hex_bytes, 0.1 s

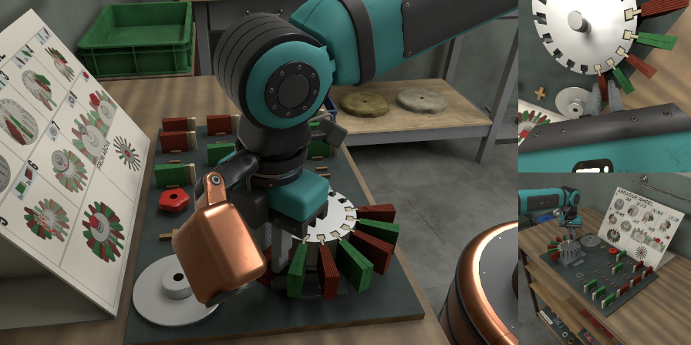R 9 365 358, 0 100 0, 78 0 -63, 13. Camera 441, -1 57 82, 100 1 0

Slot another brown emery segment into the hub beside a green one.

8017FC8058067F6800BDF
